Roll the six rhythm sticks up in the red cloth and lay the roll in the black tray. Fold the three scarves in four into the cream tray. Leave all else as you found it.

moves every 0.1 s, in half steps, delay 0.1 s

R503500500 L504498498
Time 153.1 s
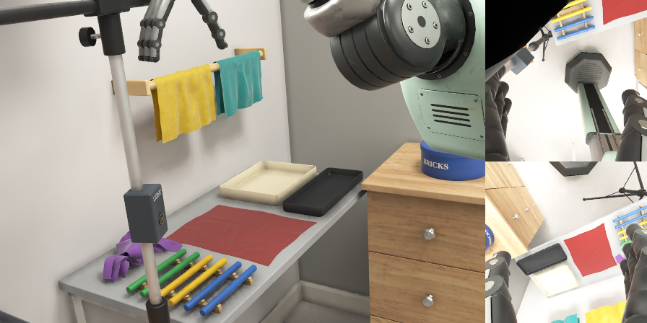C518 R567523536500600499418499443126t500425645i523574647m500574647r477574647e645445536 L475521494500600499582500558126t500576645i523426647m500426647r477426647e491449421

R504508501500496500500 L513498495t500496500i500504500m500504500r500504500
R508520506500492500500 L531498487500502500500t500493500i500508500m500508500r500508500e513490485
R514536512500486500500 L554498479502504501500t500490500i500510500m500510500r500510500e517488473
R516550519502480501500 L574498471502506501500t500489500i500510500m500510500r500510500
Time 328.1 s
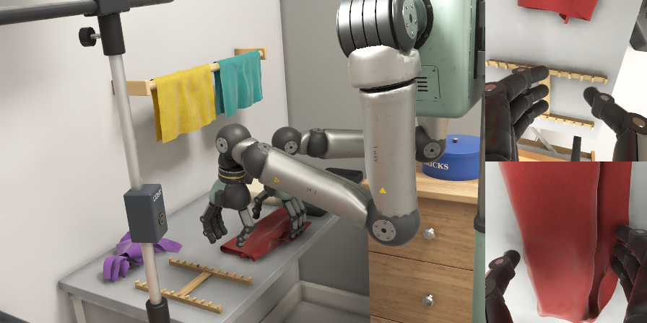C518 R513650581483598511581520445108t500436645i523561647m500562647r477562647e611604580 L483632528486599509582517446039t500529645i523472646m500472646r477472647e561605475

R513500492
R513500492
R513502492
R512502494
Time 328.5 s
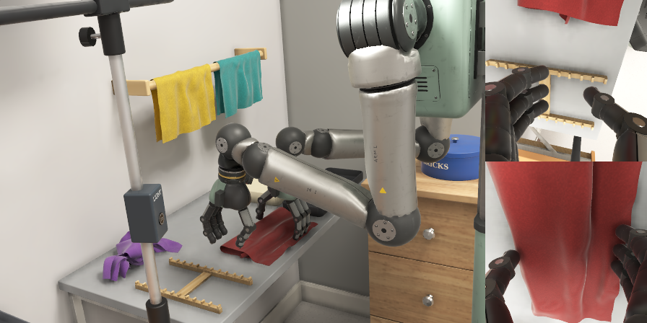C518 R516650579483598511581521445109t500435645i523562647m500562647r477562647e614604580 L483632528486599509582517446039t500529645i523472646m500472646r477472647e561605475

R512502494t500501500
R509502494
R507502497t500503500
hold
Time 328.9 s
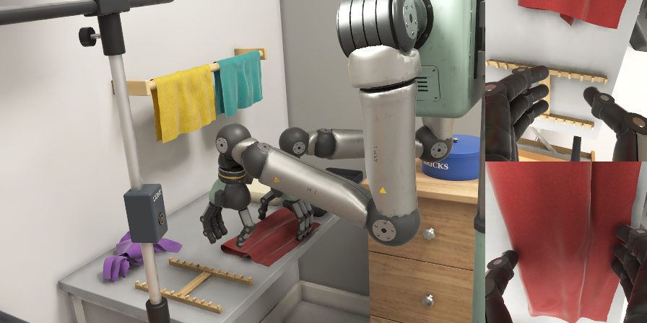C518 R517650578483598511581521445110t500434645i523562647m500562647r477562647e615604580 L483632528486599509582517446039t500529645i523472646m500472646r477472647e561605475

hold
hold
Rt500503501
R503496500 L506498502502500501500
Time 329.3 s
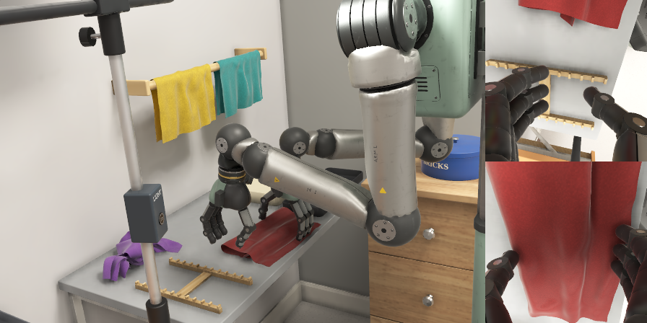C518 R517650578483598511581521445109t500435645i523562647m500562647r477562647e615604580 L483632528486599509582517446039t500529645i523472646m500472646r477472647e561605475

R503482500t500504501 L513498506502500504500
R507468500500500503500 L524500512506500509500
R514458500504500508500t500501500i500499500 L539504518508500516500
R523464502509500511500t500499500 L548508522511500520500
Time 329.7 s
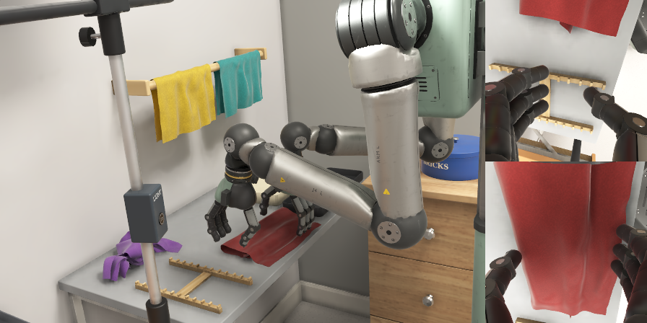C518 R518646578481597512580522445106t500438645i523563647m500562647r477562647e616604580 L486632530481597512581523447039t500529645i523472646m500472646r477472647e563605472

R530478502513500516500 L550512526514502522500
R533490501515500520500t500498500 L546514528515502520500
R526496501512498518500 L537512524514500515500
R519500501508498513500 L526508518510500510500e401466432
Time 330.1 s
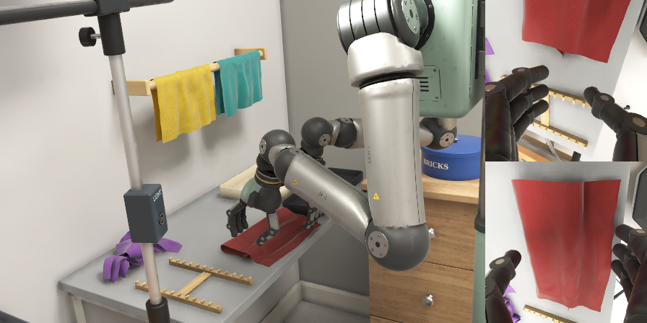C518 R525641579468592522576539449108t500437645i523562647m500562647r477562647e624599602 L497635536465591522576541449039t500529645i523472646m500472646r477472647e549598441

R517500497505500511500 L523506516509502509500e391462457
R517498497505500511500 L526504518509502509500e369450471
R518498498506498509500 L527506514509502509500e355436491
R518500498506498509500 L525508513507500507500e359434516
